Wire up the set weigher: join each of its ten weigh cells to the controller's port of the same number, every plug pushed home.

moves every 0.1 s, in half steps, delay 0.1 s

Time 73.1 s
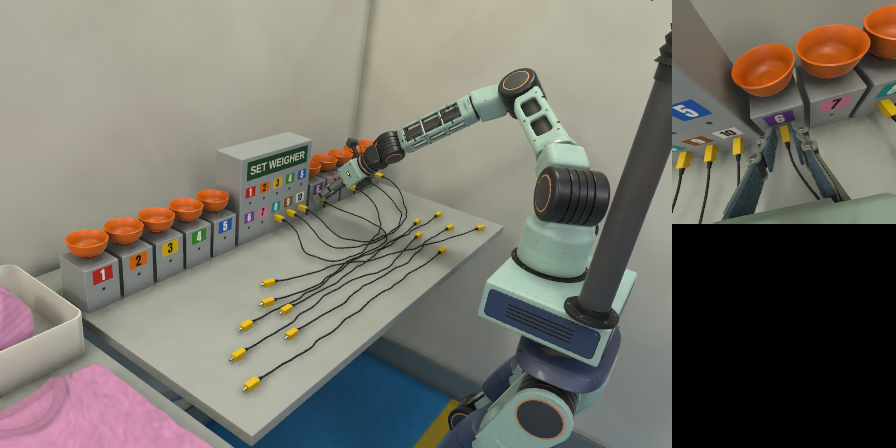C525 R508657634443572541558500581028e616559579

hold
R504488493
R509474479
R507464457
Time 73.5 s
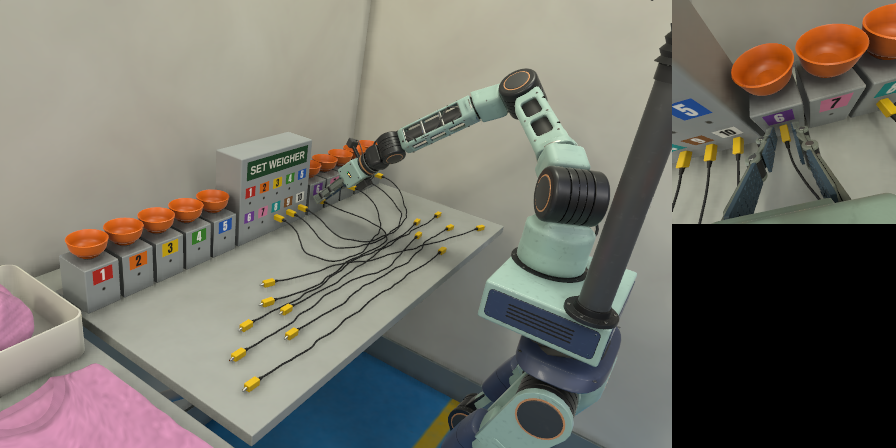C525 R508657633443572541558500581028e617559579

R502466434
R494474411500490500500
R488482398500480502500
R483488393500474502500
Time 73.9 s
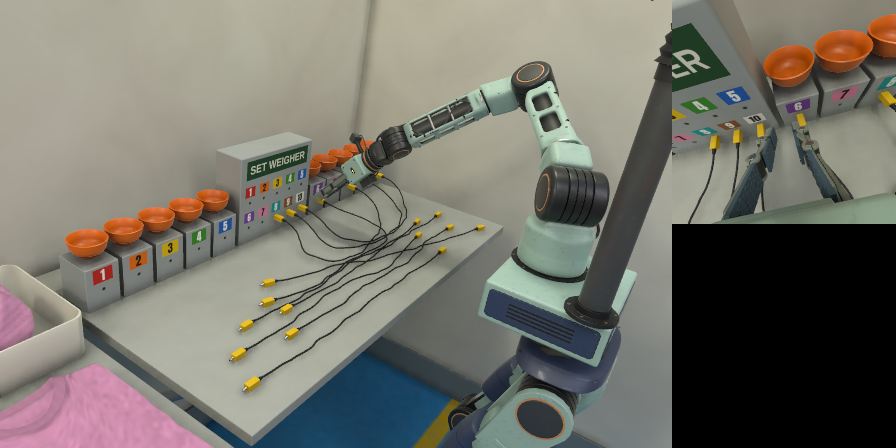C525 R509650620442571539556500583028e622554577

R480492390500470500500
R478496390500466498500
R476498391498464500500
R475500395498462500500
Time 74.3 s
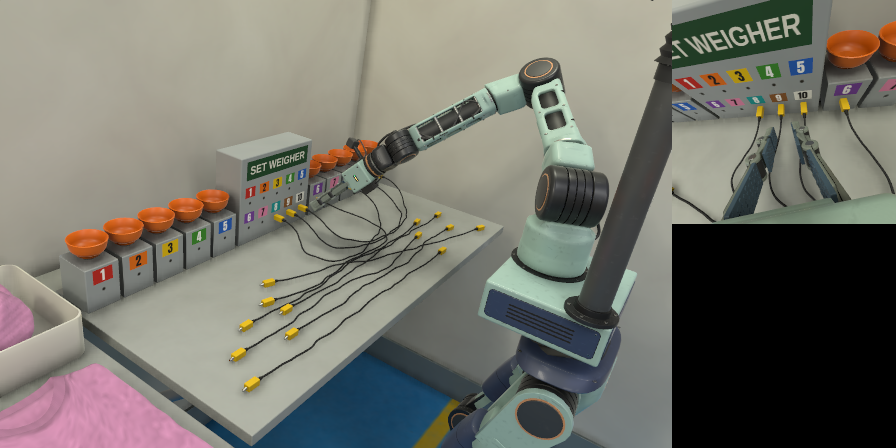C525 R505648596435571527537499593028e624551576

R476502399498462500500
R476504399500462500500e466476488
R476504397500460500500
R476504399498462500500
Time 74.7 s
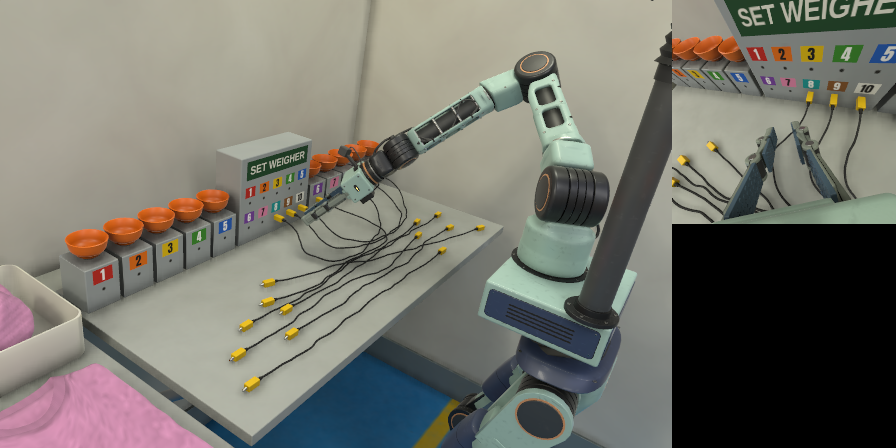C525 R499648573430571507510500600028e619548574

R476504397498462500500
R475506395500462500500
R473508395500464500500
R473510395500466500500
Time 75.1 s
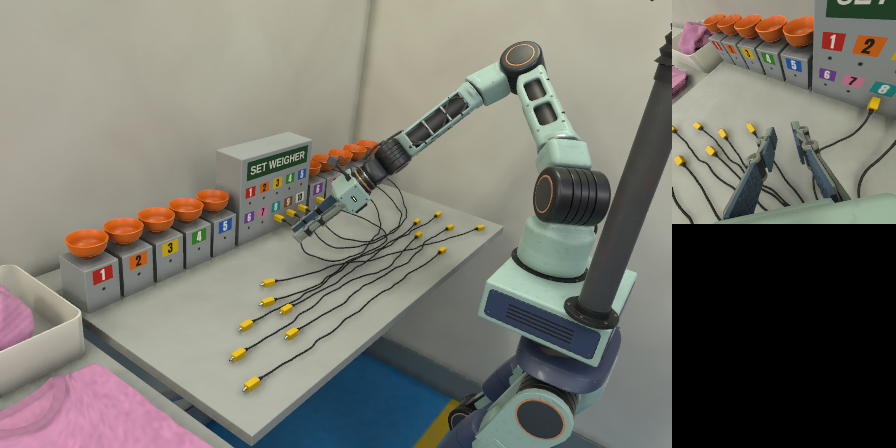C525 R494649551431571487481500598028e608543571

R473510393500468500500
R474512397500470500500
R474516397500474500500
R477522409498484500500
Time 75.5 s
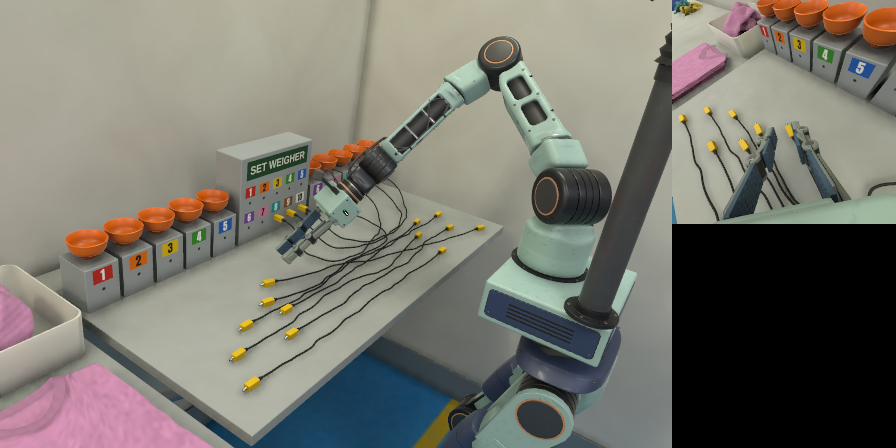C525 R488652528436571471458499591028e594542567

R482526422498492500500e464550513
R489530451e475550517
R495530472500500500500e486548518
R499520490e497532513
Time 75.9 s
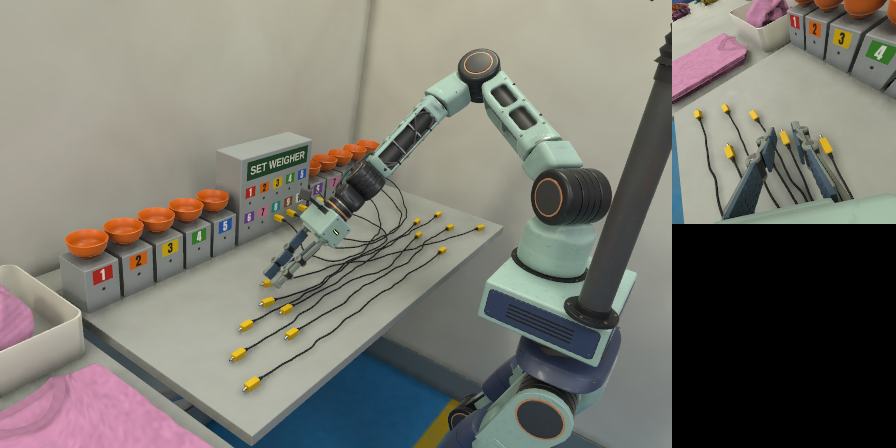C525 R484658511438571465451500587028e585554569

R500506498e501514506
hold
hold
R500516500500502500500
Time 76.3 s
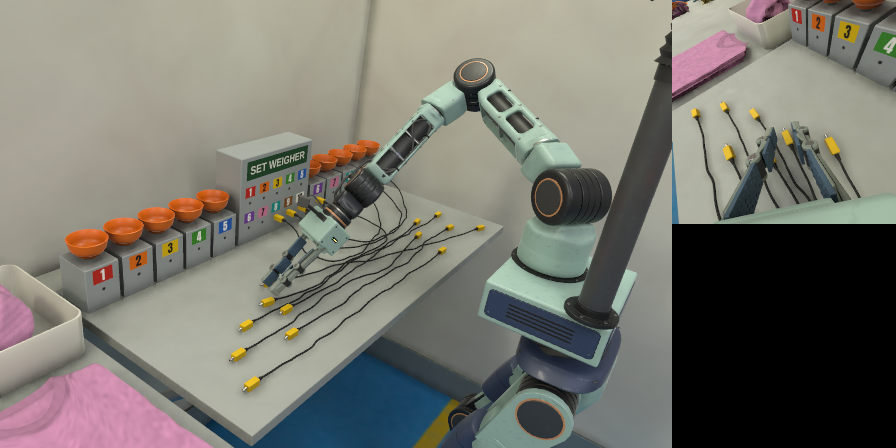C525 R484660510438571465451500587028e585556570

R498528500500504500500
R498528500
R500522500
R500516500
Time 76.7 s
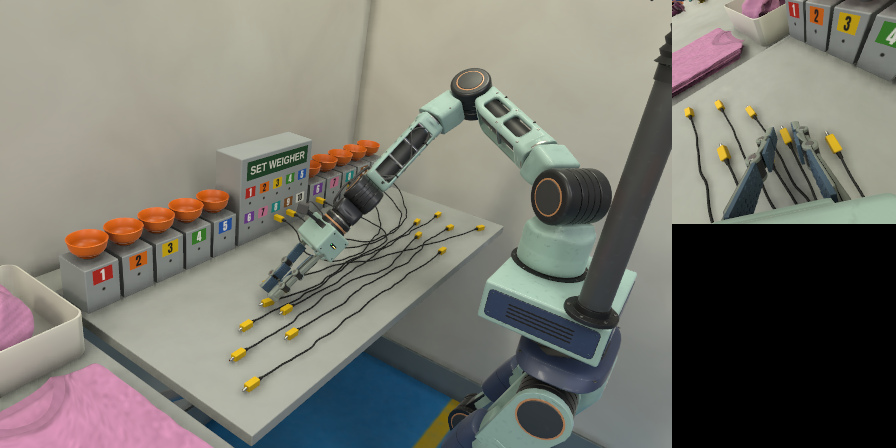C525 R483664510438571466452500588028e585562573

R500512502
hold
hold
R500500500500502500472
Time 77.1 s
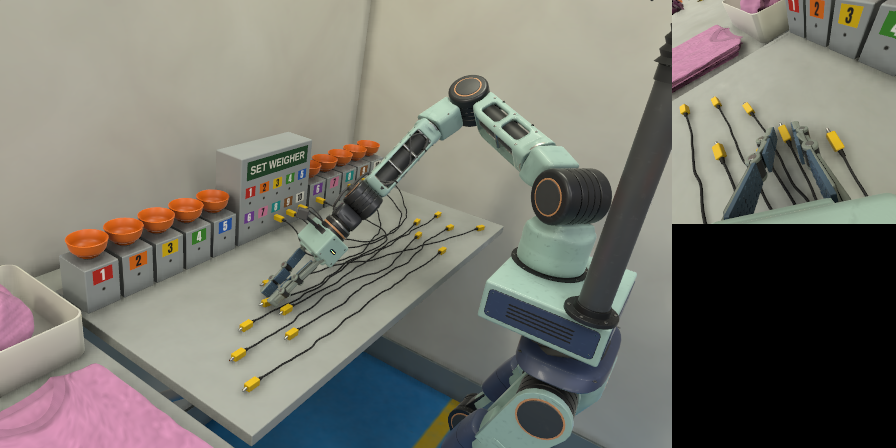C525 R483667510438571466452500588028e585566574

hold
hold
hold
hold
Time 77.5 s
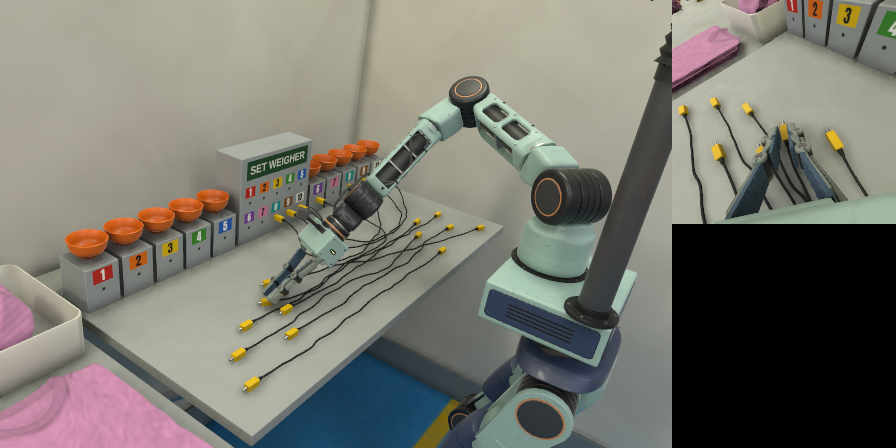C525 R483667511437571467453500588014e585566574

hold
hold
hold
R500486506
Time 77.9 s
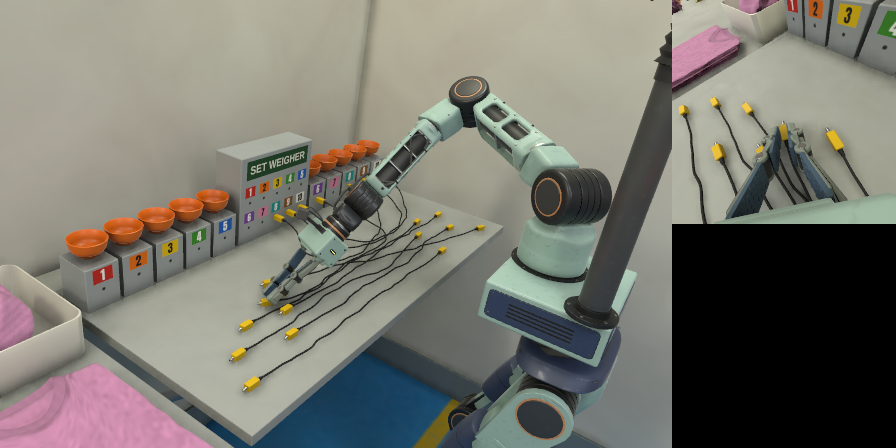C525 R483667510437571467453500588013e585566574

R502472514
R503458528500506500500
R502454541500516500500
R500458556500526500500
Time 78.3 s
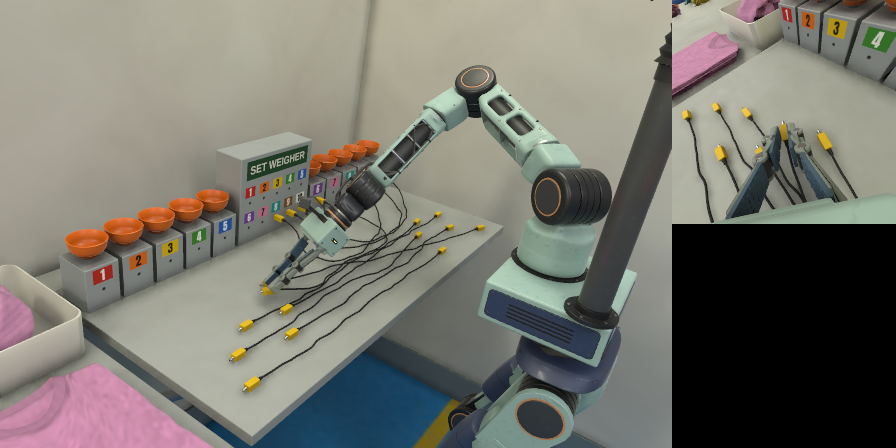C525 R484660515436571469456500590013e587560573

R497468563500534500500e541500514
R497480563500536500500e536518518
R496488559500536500500
R496496559500538500500
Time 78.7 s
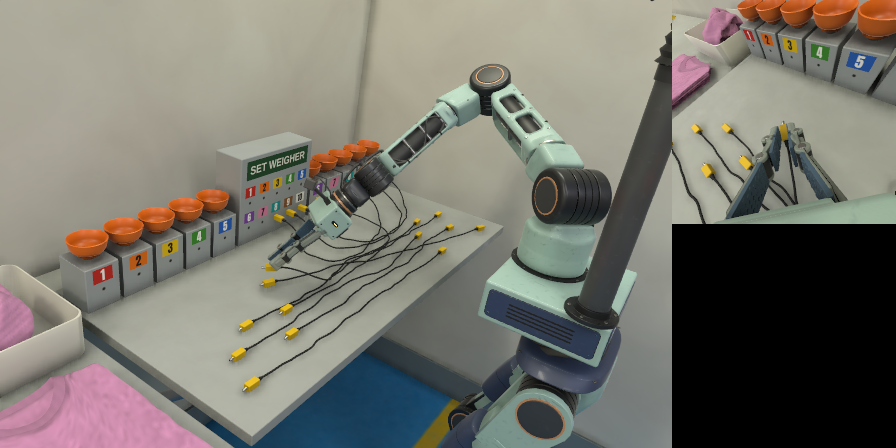C525 R484654528431571486480500598013e596558575

R494500555500536500500
R494502555500536500500
R493504553500538500500
R493506553502538500500
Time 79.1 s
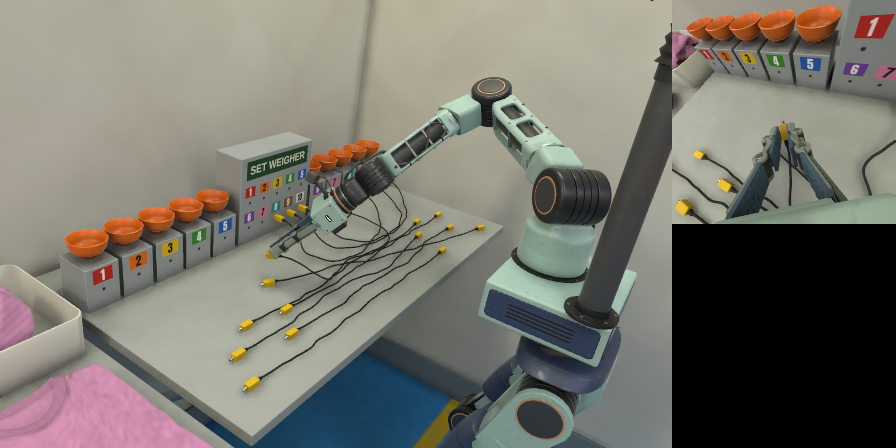C525 R483654540430571504507501600013e599566578

R491506554502536500500
R490506556500536500500
R488506559500538500500
R483506562500536500500
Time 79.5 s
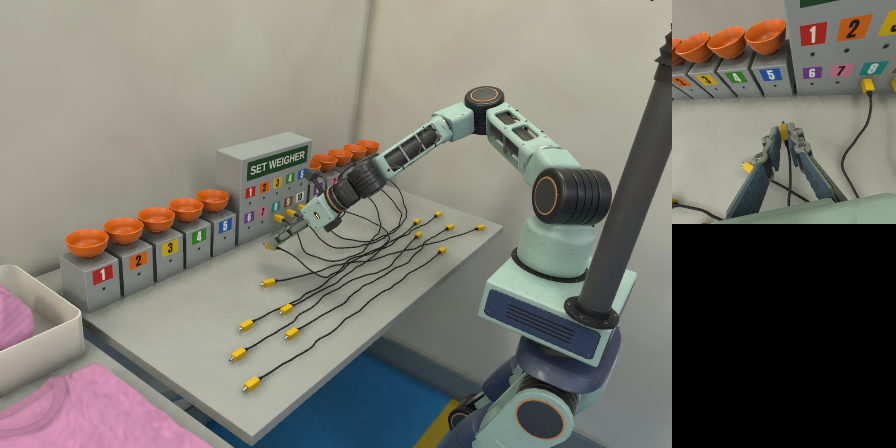C525 R481655552434571524534501594013e596571579

R476506566502536500500
R471506563502530500500
R467506556500520500500
R468504543500510500500
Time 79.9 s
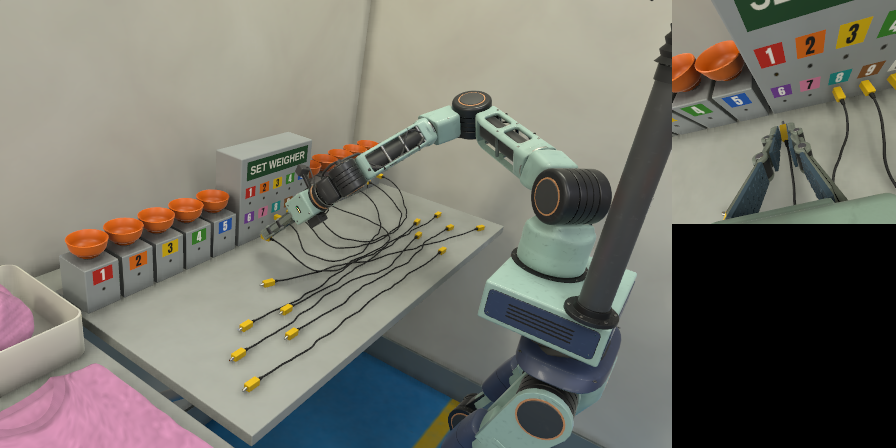C525 R475657565441571539555500583013e589574577

R474504527
R485502512
hold
hold
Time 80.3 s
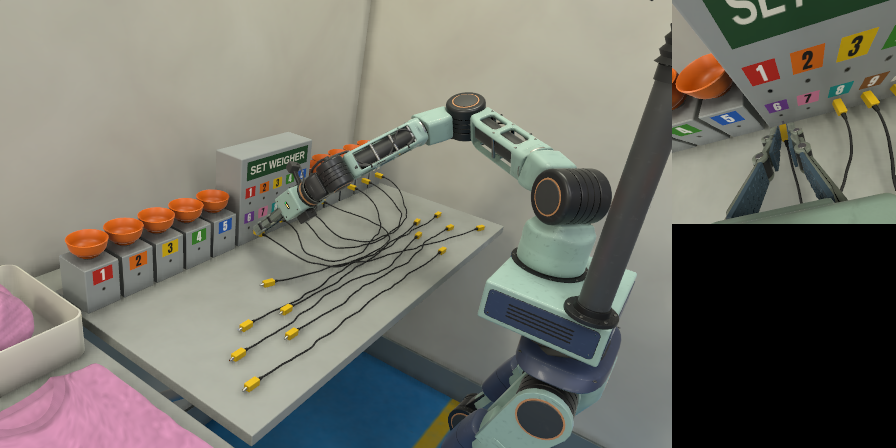C525 R470657571443571541558500582013e585575576

hold
R495500503500500502500
R486500510
R481500513
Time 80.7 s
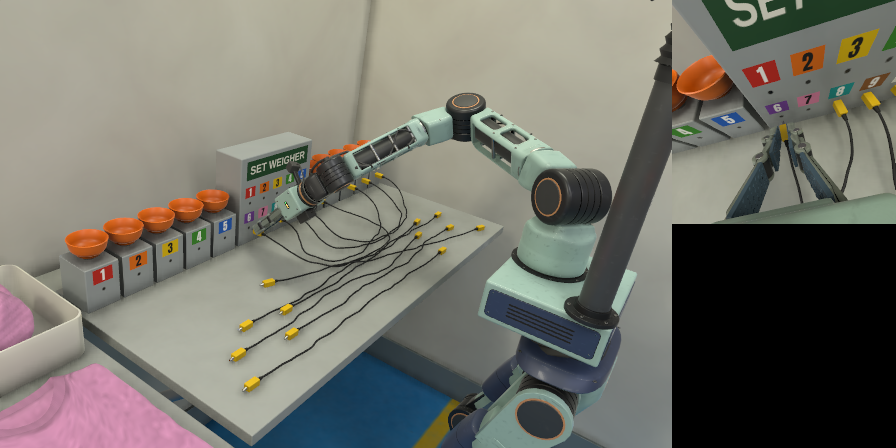C525 R470657571442570541558500582013e585576576

R479500514
R477500516502500501500
R471500522
R472500522
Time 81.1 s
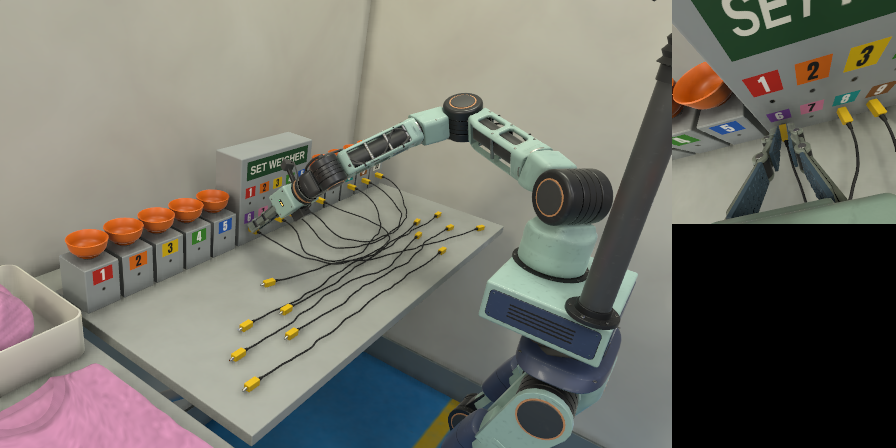C525 R466657574442571541558500582013e583576575

hold
R490498509
R500500500
R502498500501500504500e507508504
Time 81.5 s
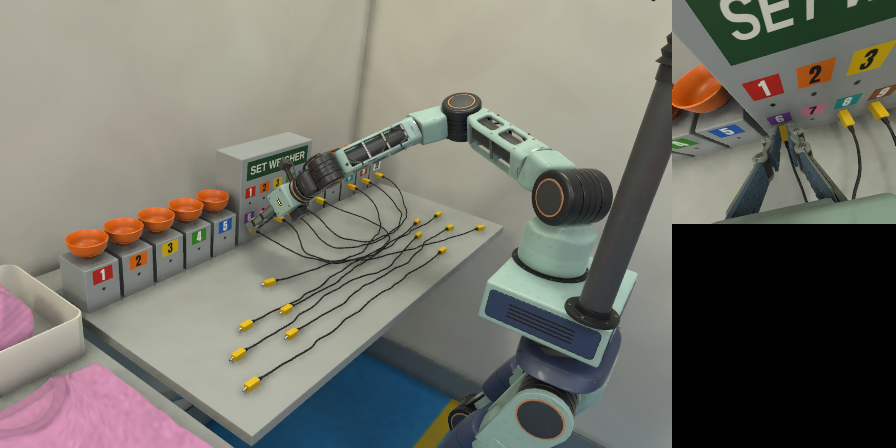C525 R466657574443571541558500582013e582576574

Re505506503
R500498500
hold
R500498500500500500515
hold
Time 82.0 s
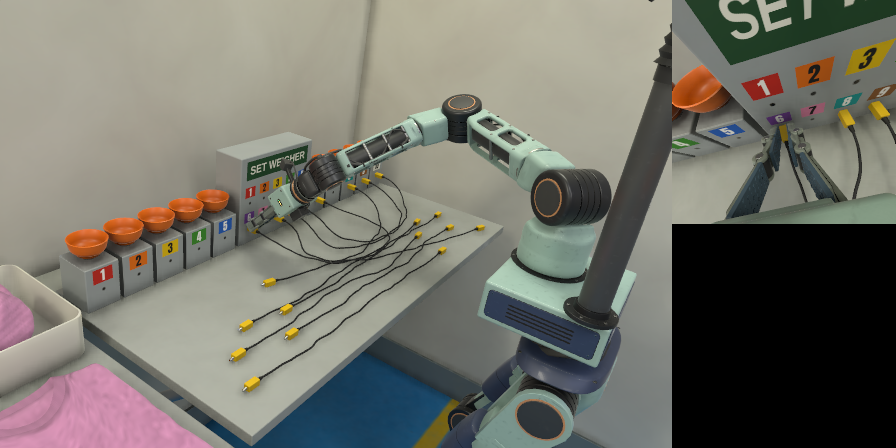C525 R466657574442570541558500582013e583577575

hold
hold
hold
hold
R506488492
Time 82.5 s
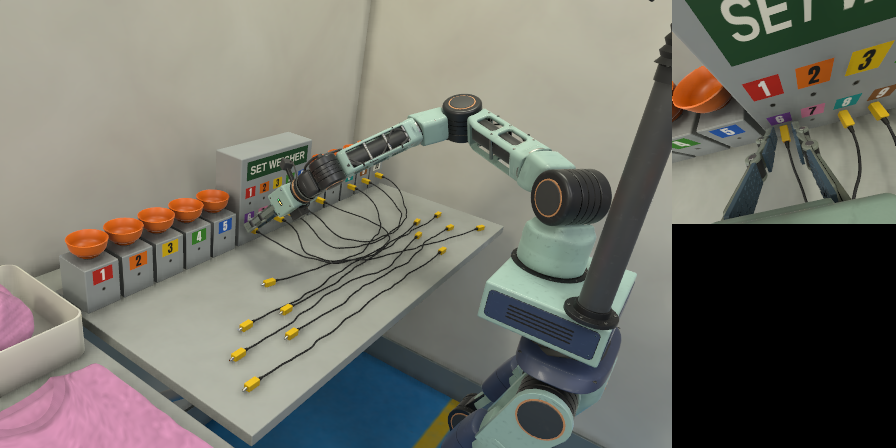C525 R466657574442570541558500582028e583576575

R513474480
R519464460502496500500
R519466444502490500500
R516474426500480500500e516484504
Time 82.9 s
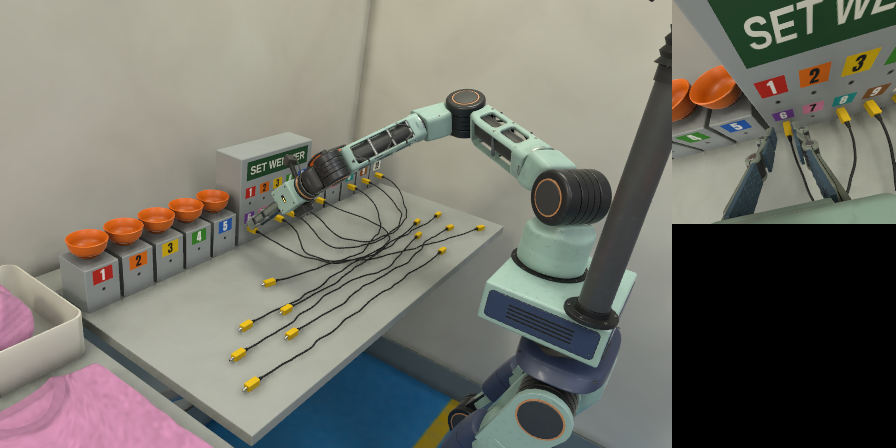C525 R468652569441570540557500582028e584572575

R514482418500470500500
R512490418500464500500
R510494425498462500500
R507498432498462500500
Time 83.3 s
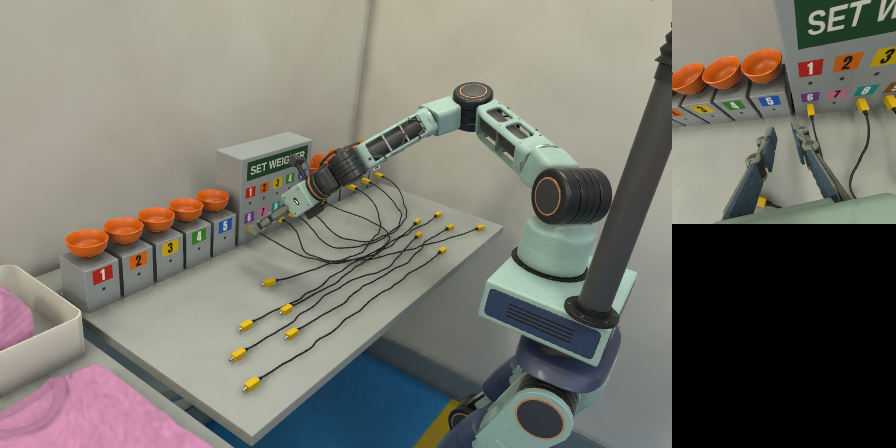C525 R471648553434570528539499592028e588569576

R506500436500462500500
R504502437500460498500
R505502439500462498500
R504502441500464500500
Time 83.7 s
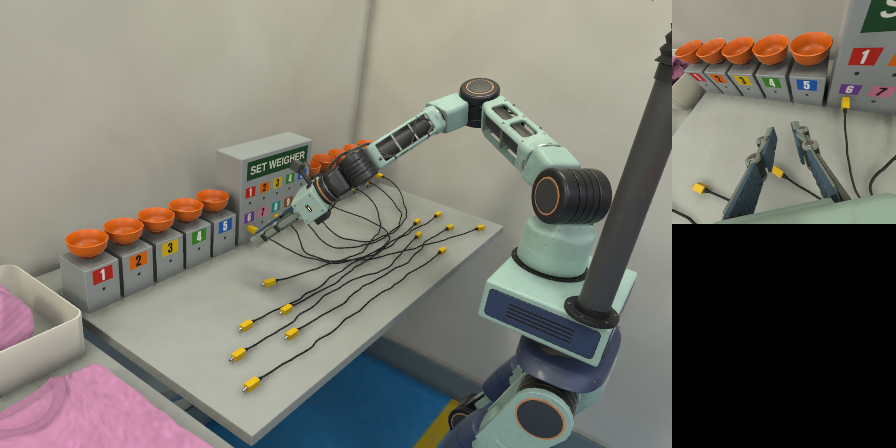C525 R473648538429570508511500599028e591566576

R504502441498462500500
R503504439498462500500
R501504440500462500500
R503508437500462498500
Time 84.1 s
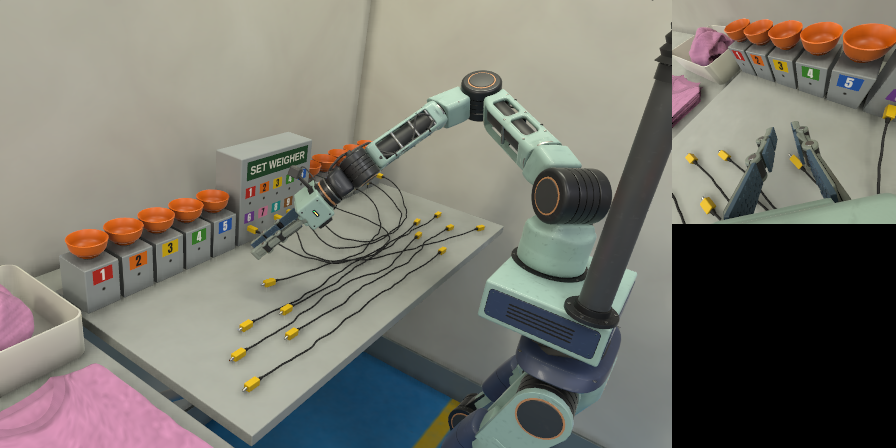C525 R474648525430570488484500599028e590562575

R503508439500464498500
R503508439500464500500
R502510444500468500500
R501510438500468500500
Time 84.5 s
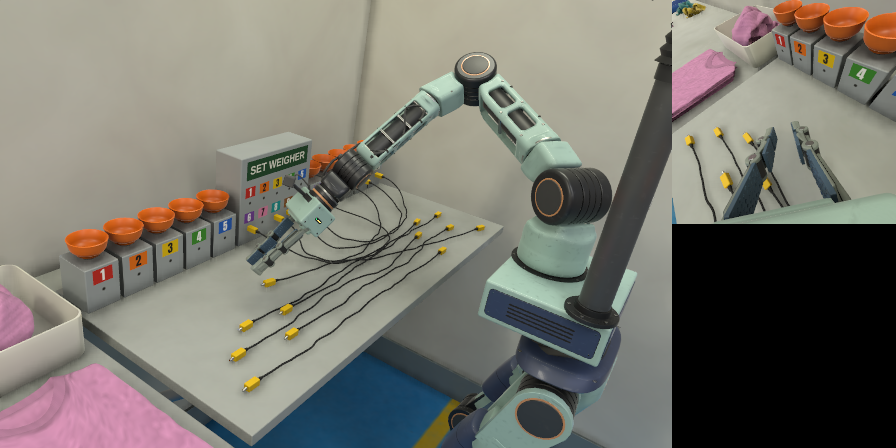C525 R474650512436571470457500590028e582550566

R498508428500468500500
R502516421500470498500
R508530426500476498500
R507534440500484500500
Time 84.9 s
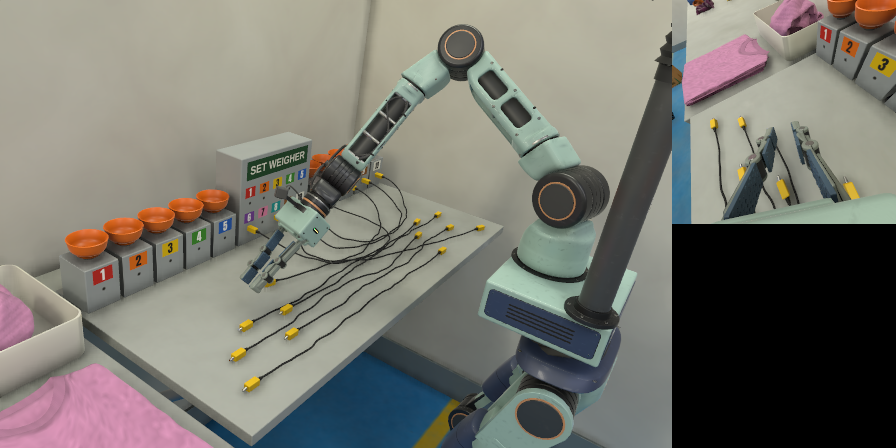C525 R474653497445570455437500578028e567537545

R503534462
R502528485
R501514496
hold
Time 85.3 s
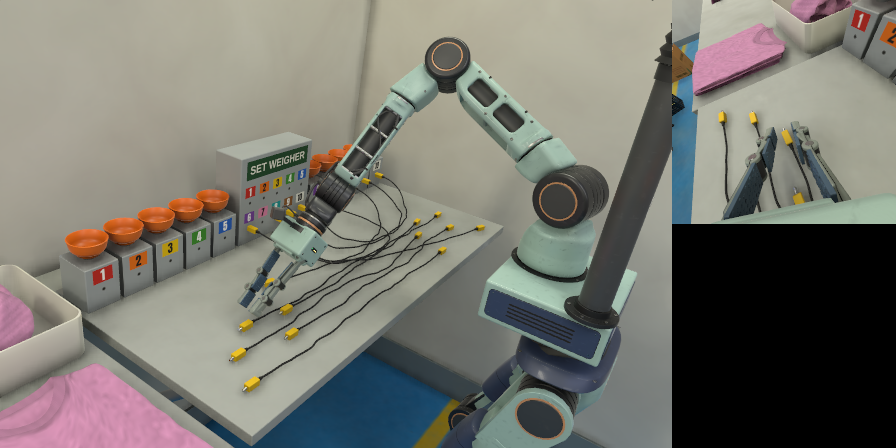C525 R475660488448571452432500573028e562544547

hold
R500500500
R500508500e500512508
R498524499e500534525
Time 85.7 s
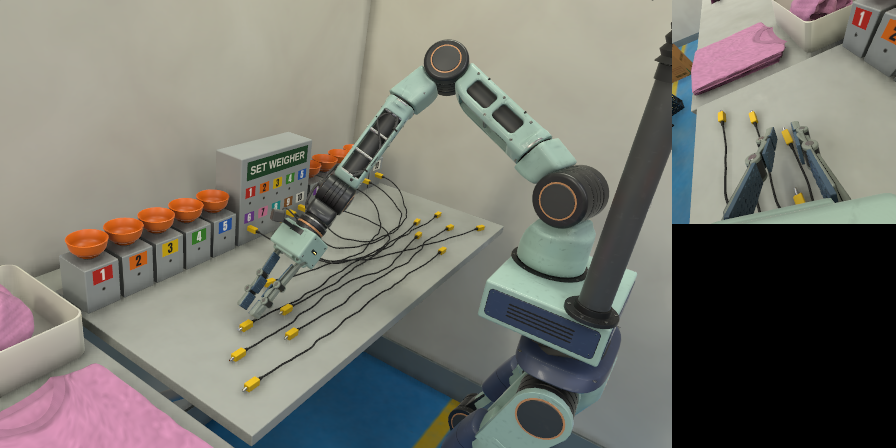C525 R475660488448570452432500573028e562545548

R496530501500502500500
R498526500
R500518500
R500514500
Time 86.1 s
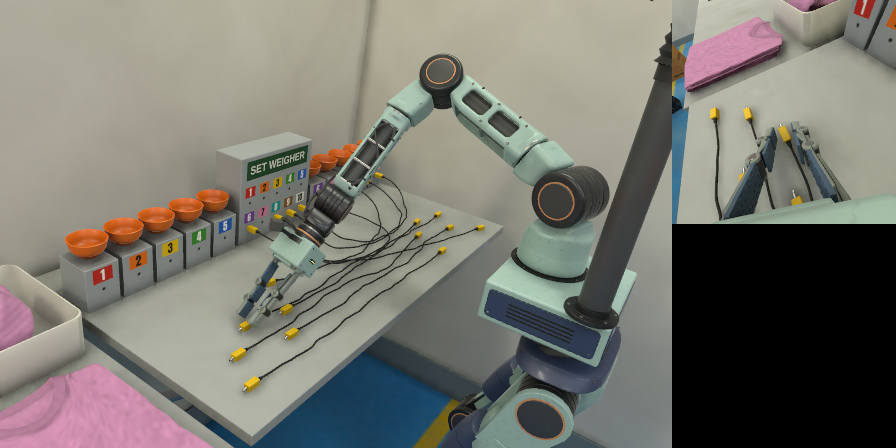C525 R474666488448571452432500574028e562553553

R500508500
R500502500
R500500500
hold
R500500500500500500472
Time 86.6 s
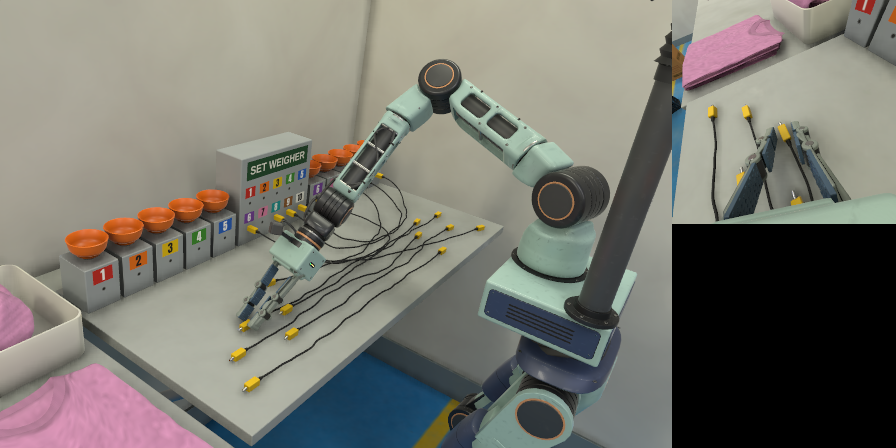C525 R474667488448571452432500574028e563556555

hold
hold
hold
hold
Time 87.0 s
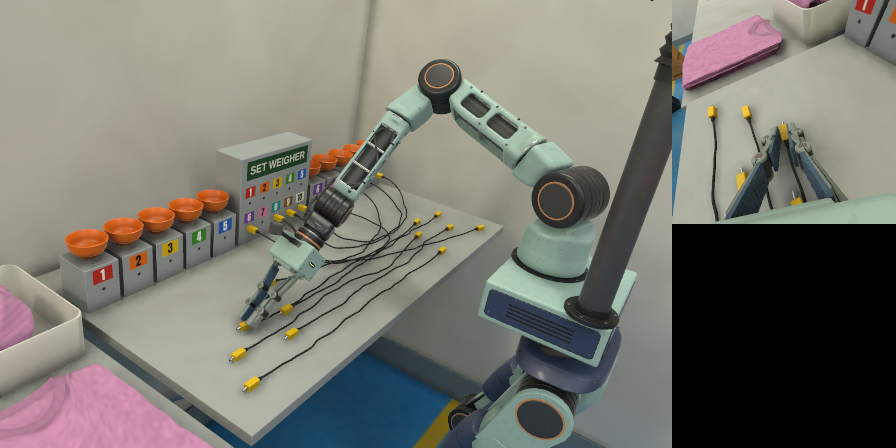C525 R474667488448570452432500574014e563556555

hold
hold
hold
R500488506
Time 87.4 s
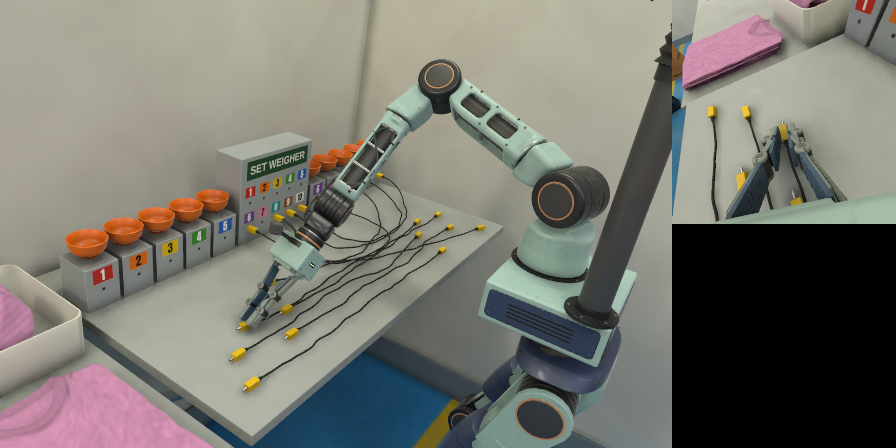C525 R474667488448571452432500574013e563556555

R502470516
R505454528500504500500
R508446537500508498500
R509442560500520498500
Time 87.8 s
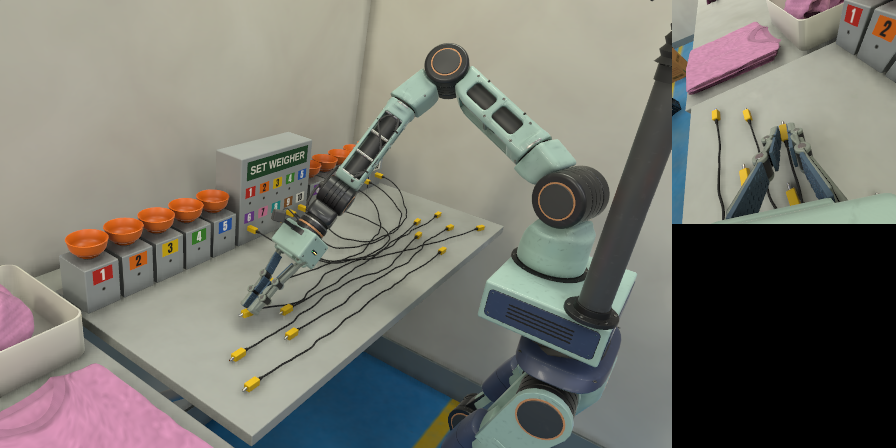C525 R475660492447570453434500575013e564547551

R513448573502530500500e583496567
R515462573500532500500e609570627
R512474569498530500500e598590615
R508482564499530502500e575572576
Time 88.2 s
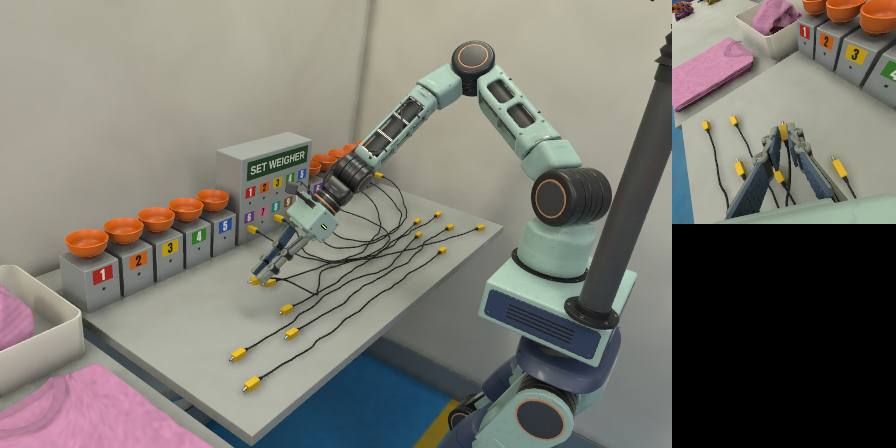C525 R478650507439571466451500587013e579546562

R507488568500534502500e564562556
R509492574500538502500
R511496574500538500500
R509500568500538500500
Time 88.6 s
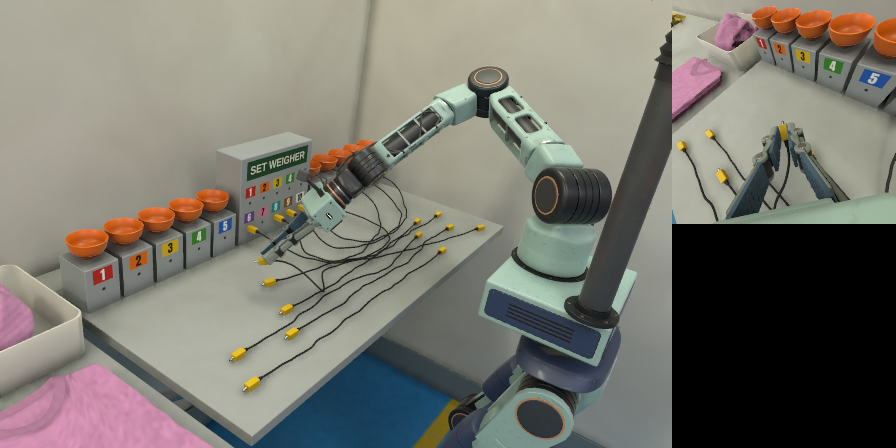C525 R480648522431571482475500597013e594560575

R509504568500538500500
R509506568500538500500
R510506570500538500500
R508508572502538500500
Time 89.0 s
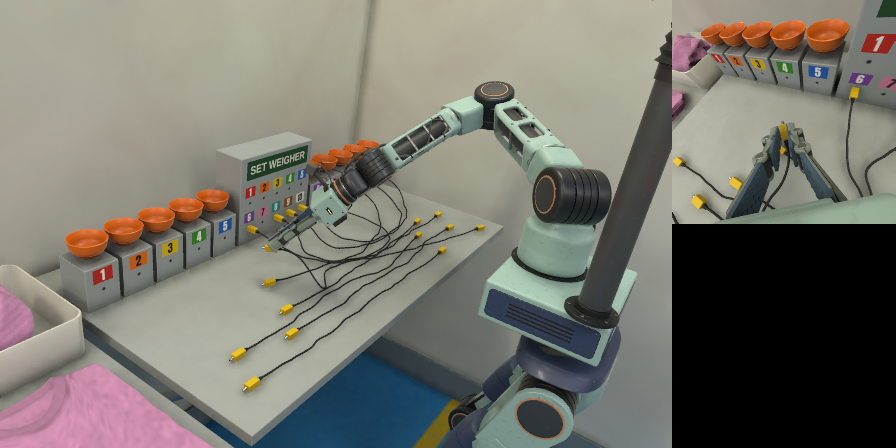C525 R482649537429571502504501600013e601568580

R506508573502538500500
R507510575500538500500
R506510579500540500500
R502514586500540500500
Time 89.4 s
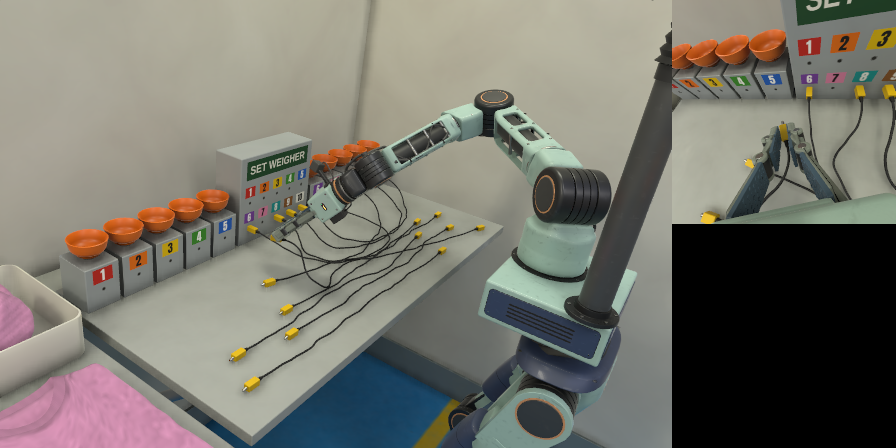C525 R484650554433571522532500595013e602573581

R495516592502538500500
R491520593501532498500
R484522583500522500500
R479520563500512500500
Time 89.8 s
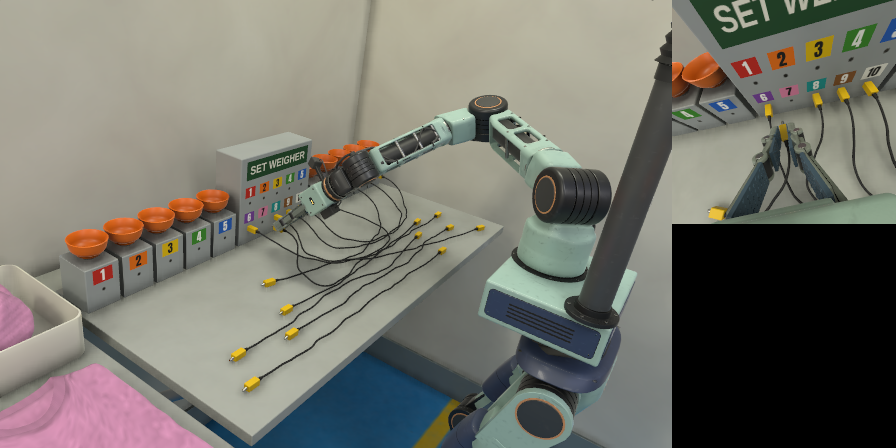C525 R483654573441571539555500583013e599576581

R477518541
R479514524
hold
hold
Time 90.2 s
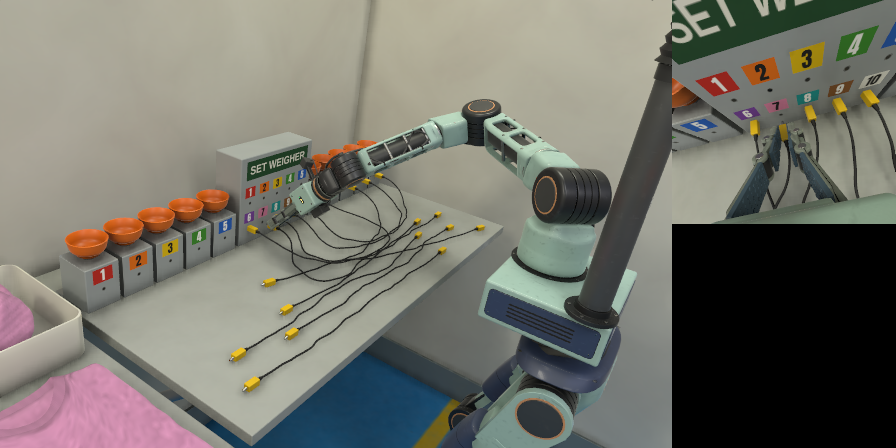C525 R478658582443571541558500581013e596579580

hold
R500500500
R497500503500500502500
R491500506
